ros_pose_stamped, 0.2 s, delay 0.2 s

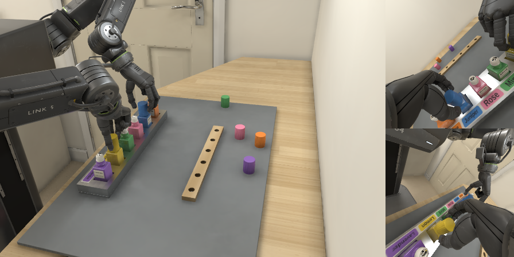R 420 -93 95, 0 -2 -100, -27 96 -2, 34, tips 12 16 104, 20 63 105, 5 63 105, -8 34 55, -18 33 50. L 417 88 95, -2 0 -100, -100 4 2, 35, tips 13 -16 104, 20 -63 106, 6 -63 105, -8 -34 55, -18 -32 50. Base. Camera 786 -661 499, -25 83 -51, 96 27 -3
right_pose: {position: {x: 0.4202, y: -0.0931, z: 0.0950}, orientation: {x: 0.138, y: -0.990, z: 0.010, w: 0.002}}
right_gripper: {position: 0.0342}
right_thumb: {thumb_x: 0.0122, thumb_y: 0.0159, thumb_z: 0.1041}
right_index: {index_x: 0.0204, index_y: 0.0627, index_z: 0.1050}
right_middle: {middle_x: 0.0052, middle_y: 0.0626, middle_z: 0.1052}
right_ring: {ring_x: -0.0079, ring_y: 0.0337, ring_z: 0.0550}
right_little: {little_x: -0.0180, little_y: 0.0326, little_z: 0.0497}
left_pose: {position: {x: 0.4169, y: 0.0881, z: 0.0949}, orientation: {x: 0.694, y: -0.720, z: -0.006, w: 0.008}}
left_gripper: {position: 0.0346}
left_thumb: {thumb_x: 0.0130, thumb_y: -0.0156, thumb_z: 0.1043}
left_index: {index_x: 0.0198, index_y: -0.0628, index_z: 0.1057}
left_middle: {middle_x: 0.0056, middle_y: -0.0628, middle_z: 0.1055}
left_ring: {ring_x: -0.0081, ring_y: -0.0337, ring_z: 0.0552}
left_little: {little_x: -0.0176, little_y: -0.0324, little_z: 0.0504}
base: {forward: 0.0000, left: 0.0000, turn_left: 0.000}

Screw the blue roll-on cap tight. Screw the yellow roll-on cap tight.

right_pose: {position: {x: 0.4193, y: -0.0915, z: 0.0956}, orientation: {x: 0.407, y: -0.914, z: -0.001, w: 0.003}}
right_gripper: {position: 0.0246}
right_thumb: {thumb_x: 0.0122, thumb_y: 0.0200, thumb_z: 0.1041}
right_index: {index_x: 0.0194, index_y: 0.0587, index_z: 0.1050}
right_middle: {middle_x: 0.0052, middle_y: 0.0565, middle_z: 0.1052}
right_ring: {ring_x: -0.0079, ring_y: 0.0338, ring_z: 0.0546}
right_little: {little_x: -0.0177, little_y: 0.0327, little_z: 0.0492}
left_pose: {position: {x: 0.4173, y: 0.0867, z: 0.0958}, orientation: {x: 0.865, y: -0.502, z: 0.000, w: 0.001}}
left_gripper: {position: 0.0226}
left_thumb: {thumb_x: 0.0130, thumb_y: -0.0206, thumb_z: 0.1043}
left_index: {index_x: 0.0198, index_y: -0.0550, index_z: 0.1057}
left_middle: {middle_x: 0.0056, middle_y: -0.0556, middle_z: 0.1055}
left_ring: {ring_x: -0.0081, ring_y: -0.0333, ring_z: 0.0545}
left_little: {little_x: -0.0174, little_y: -0.0324, little_z: 0.0505}
